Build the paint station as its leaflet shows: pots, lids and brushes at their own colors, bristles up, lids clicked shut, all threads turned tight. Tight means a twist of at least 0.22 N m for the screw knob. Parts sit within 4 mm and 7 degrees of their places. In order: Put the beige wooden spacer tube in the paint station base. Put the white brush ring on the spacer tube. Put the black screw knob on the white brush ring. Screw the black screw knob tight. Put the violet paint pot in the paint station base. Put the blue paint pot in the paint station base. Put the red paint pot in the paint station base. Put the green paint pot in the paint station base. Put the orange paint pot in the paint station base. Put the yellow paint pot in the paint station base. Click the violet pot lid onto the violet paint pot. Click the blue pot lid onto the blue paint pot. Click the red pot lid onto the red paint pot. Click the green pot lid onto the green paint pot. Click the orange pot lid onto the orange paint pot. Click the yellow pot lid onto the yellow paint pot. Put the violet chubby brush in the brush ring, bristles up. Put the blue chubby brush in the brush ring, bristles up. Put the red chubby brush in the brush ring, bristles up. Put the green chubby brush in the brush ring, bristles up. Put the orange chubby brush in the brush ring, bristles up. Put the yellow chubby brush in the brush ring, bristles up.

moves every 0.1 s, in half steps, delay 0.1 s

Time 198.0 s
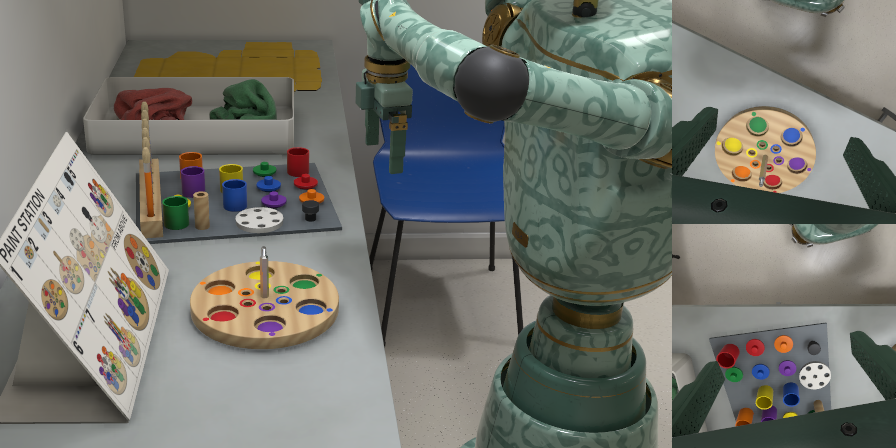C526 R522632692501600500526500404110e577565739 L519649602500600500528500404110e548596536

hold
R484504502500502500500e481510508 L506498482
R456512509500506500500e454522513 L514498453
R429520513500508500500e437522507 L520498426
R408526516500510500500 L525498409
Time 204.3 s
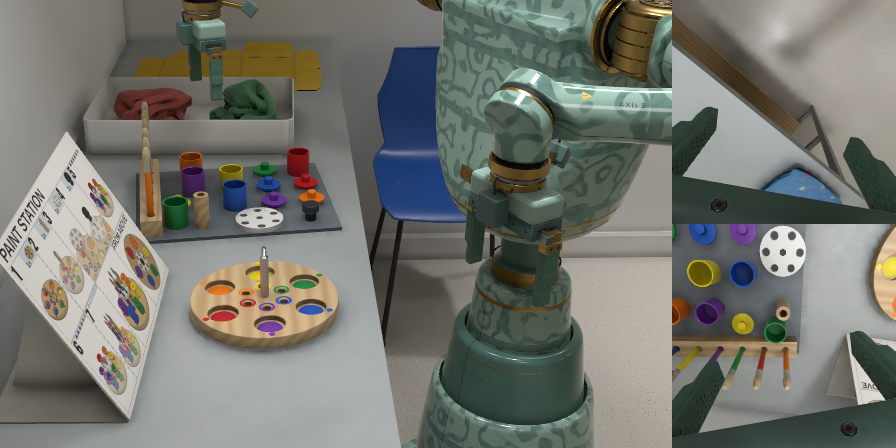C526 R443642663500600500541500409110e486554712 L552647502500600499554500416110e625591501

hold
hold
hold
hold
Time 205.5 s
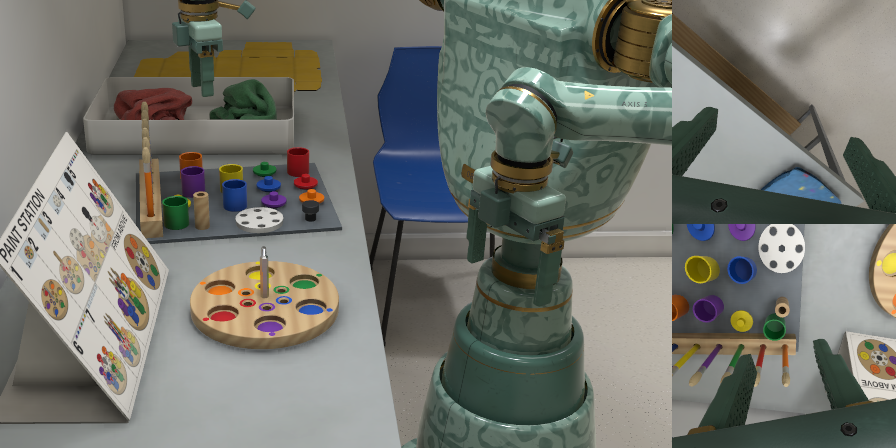C526 R441646662500600500541500409048e484556709 L553647502500600499554500416110e625591501

R498614501
R500612500
R502600499
R500582500
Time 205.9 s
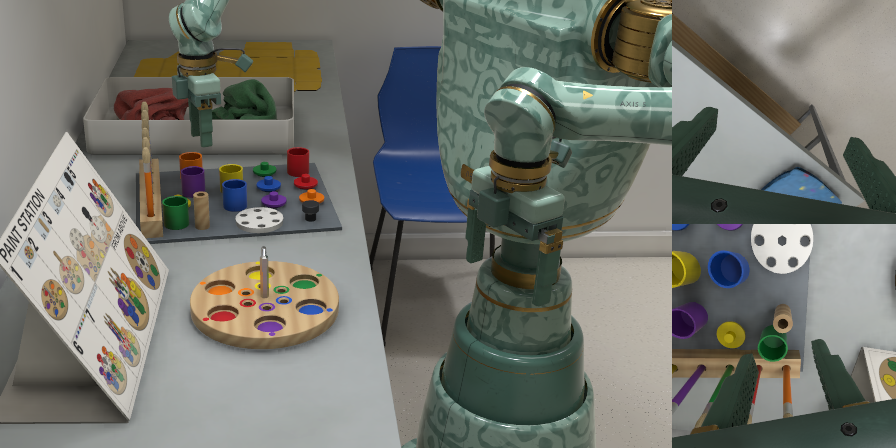C526 R440670662501600500541500409048e476567704 L553647502500600499554500416110e625591501

R501548502
R501518502
hold
R502498499500502500500
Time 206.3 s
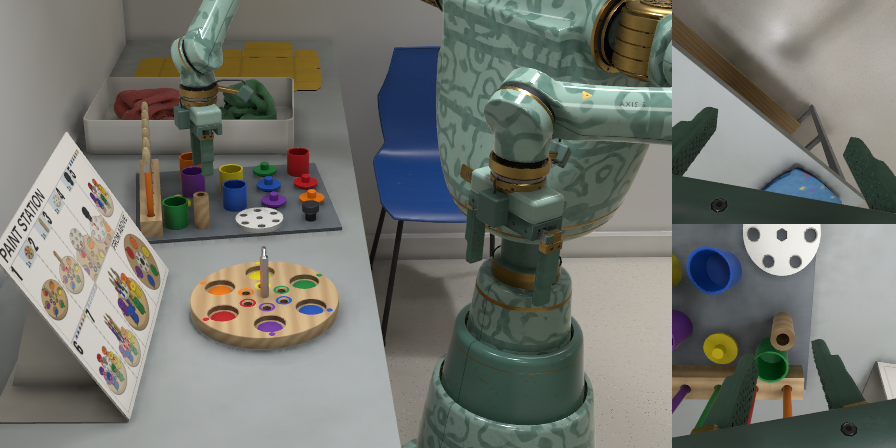C526 R440681662500600500541500409048e473574700 L553647502500600499554500416110e625591501

R500500500
hold
R500504500
R496524501
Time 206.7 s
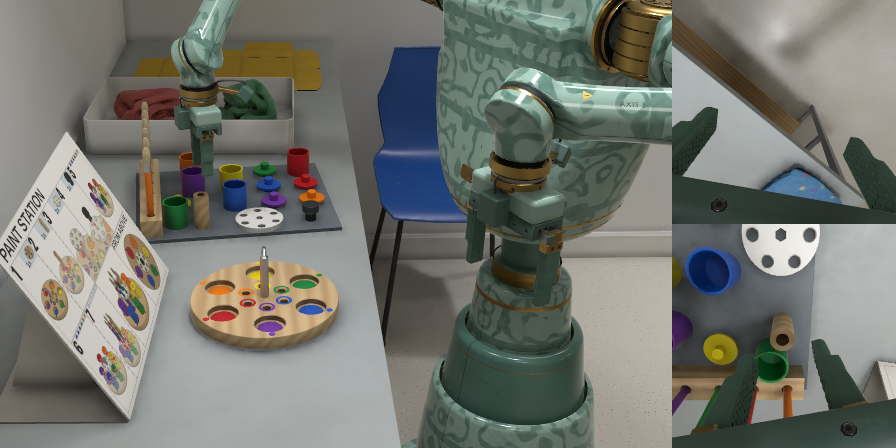C526 R440681662500600500541500409048e473574700 L553647502500600499554500416110e625591501

R491548502
R493556501
R500554500499500498500e485514446
R504546499e488488397 Le500498500
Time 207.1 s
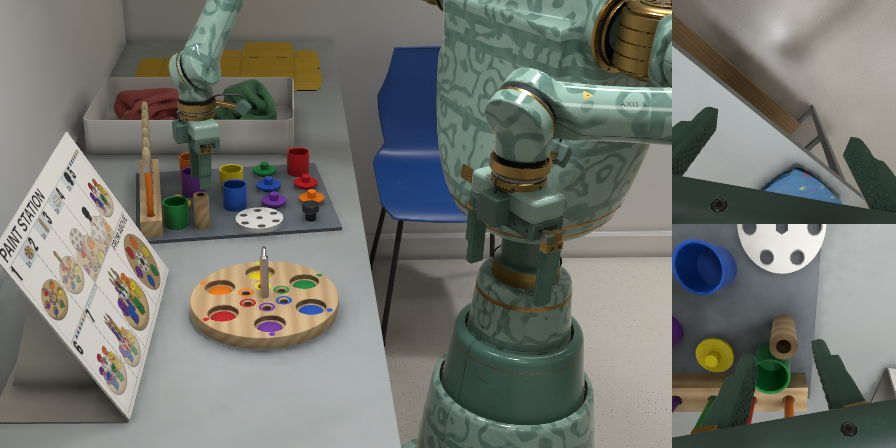C526 R439689662501600500541500409048e471580697 L553647502500600499554500416110e625591501

R497526500500500503500e495482403
R494508502501500504500e500490454
hold
hold
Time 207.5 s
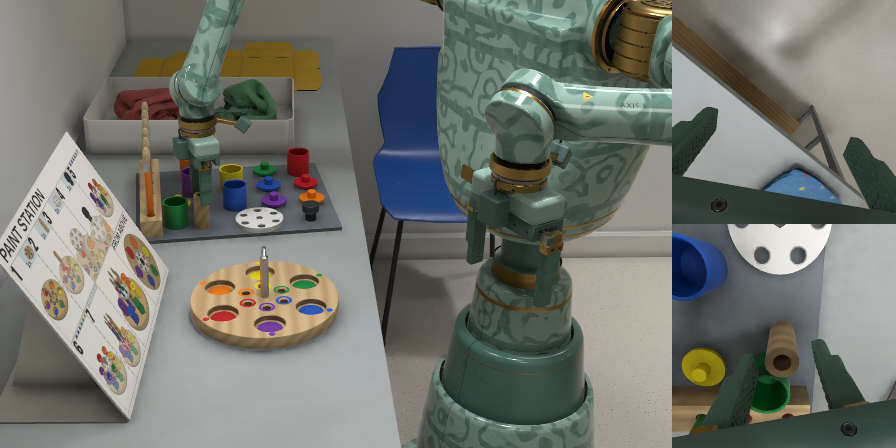C526 R438695662500600500541500409048e470578681 L553647502500600500554500416110e625591501

hold
hold
hold
hold
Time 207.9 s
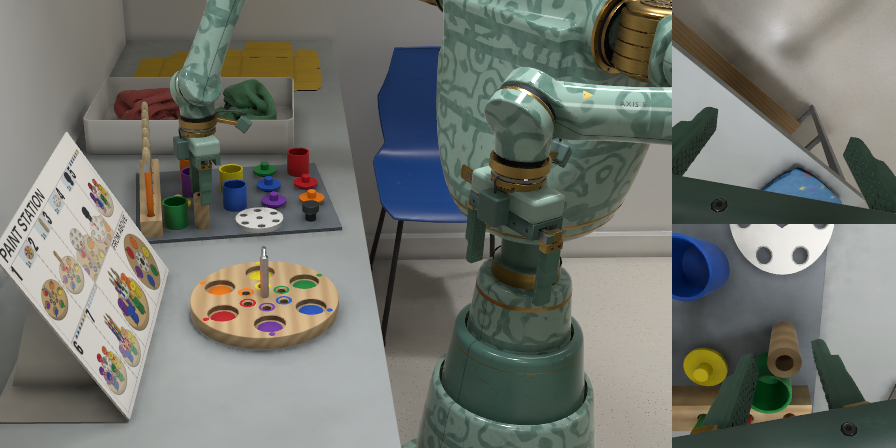C526 R438695662500600500541500409048e470578682 L553647502500600499554500416110e625591501

R502472503500500500475e505480519
R507444505e512456539
R515420516e520442558
R526412530e529438576
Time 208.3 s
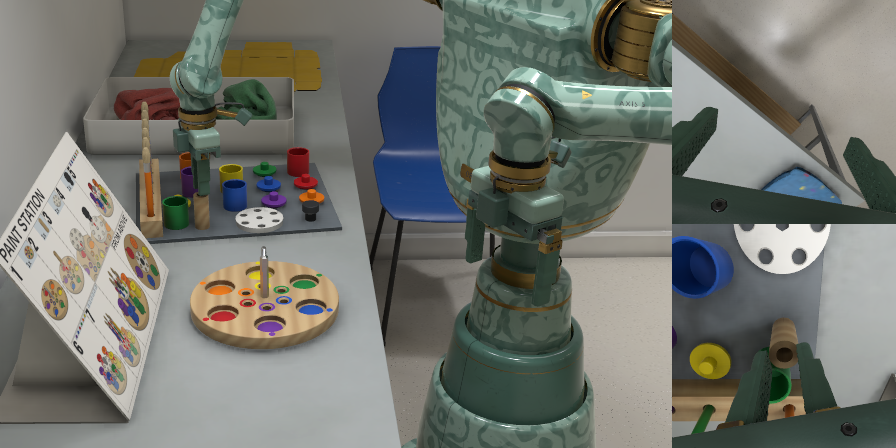C526 R439690663500600500541500409023e471573685 L552647502500600499554500416110e625591501

R534412547e541444600
R540418557e549452604
R545424564e556452594
R545426561502500499500
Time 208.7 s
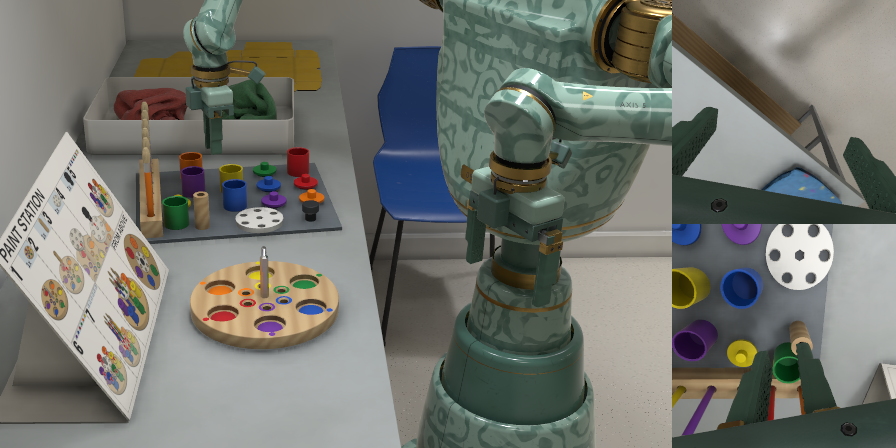C526 R445672671499600499541500409023e479561704 L553647502500600500554500416110e625591501

R540436555
R533450545502500499500
R521472527
R509490511
